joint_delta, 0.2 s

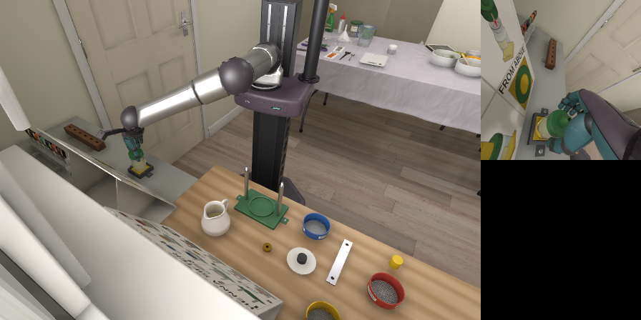R joints -6 78 -63 80 33 50 76, 478 -363 95, 0 1 -100, -53 -85 -1, 61, tips 15 9 125, 21 84 125, 4 85 126, -13 85 122, -28 87 109. Torso joints 718. Base. Camera 1053 343 771, -69 -31 -66, -41 91 0

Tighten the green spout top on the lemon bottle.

R541364641649473171154499t500500500i500500500m500500500r500500500l500500500 B500500500
